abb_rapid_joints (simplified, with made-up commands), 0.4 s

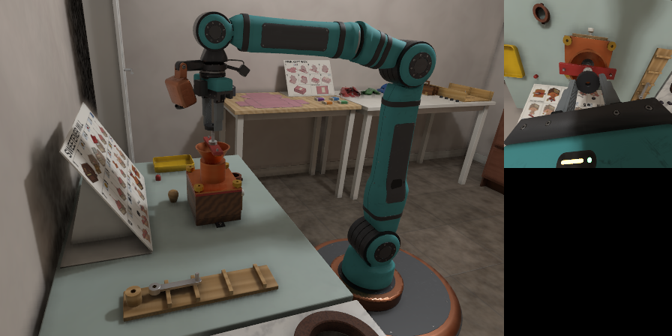R joints 15 -3 91 0 92 -24, 602 -149 255, 0 0 -100, -15 99 0, 40. Base. Camera 957 650 506, -47 -79 -39, -87 50 4
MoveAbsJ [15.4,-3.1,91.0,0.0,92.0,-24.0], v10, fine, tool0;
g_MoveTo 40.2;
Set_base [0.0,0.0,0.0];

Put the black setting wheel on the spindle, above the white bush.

MoveAbsJ [15.5,-3.3,92.4,0.0,90.7,-24.0], v30, fine, tool0;
g_MoveTo 30.1;
Set_base [0.0,-0.1,0.0];
